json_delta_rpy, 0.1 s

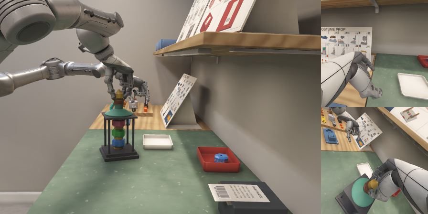R 582 -132 225, 1 0 -100, 96 29 1, 24, tips 15 29 134, 26 68 136, 7 69 135, -11 44 69. L 755 150 162, 7 -53 -84, -99 -12 0, 40, tips 12 -12 134, 16 -89 135, 7 -47 80, -11 -43 71. Base. Camera 352 -1077 360, 38 91 -18, 93 -38 3

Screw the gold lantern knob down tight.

{"right": {"position": {"x": 0.8, "y": 0.3, "z": -0.2}, "rotation": {"roll": 0.1, "pitch": 0.0, "yaw": -9.2}, "grip": 0.09, "thumb": {"thumb_x": 0.2, "thumb_y": 2.3, "thumb_z": -0.2}, "index": {"index_x": 0.5, "index_y": -1.8, "index_z": -0.1}, "middle": {"middle_x": 0.1, "middle_y": -1.3, "middle_z": -0.3}, "ring": {"ring_x": 0.0, "ring_y": 0.1, "ring_z": -2.2}}, "left": {"grip": 0.38}}
